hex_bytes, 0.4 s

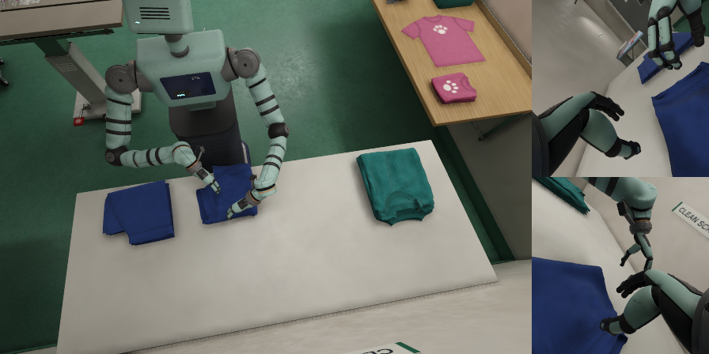R -230 1015 367, 15 98 -16, 69 -22 -69, 49, tips 13 8 104, 17 70 106, 3 70 105. L -125 1013 248, -21 97 -14, 82 25 52, 50, tips 13 -8 104, 17 -71 105, 3 -70 105. Base. Camera 1147, 0 93 37, 100 0 0

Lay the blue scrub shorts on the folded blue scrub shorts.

89089A83F7376F0AB663180080080080080080080080080072D9487CD9167A671A616800800800800800800800800800800800800
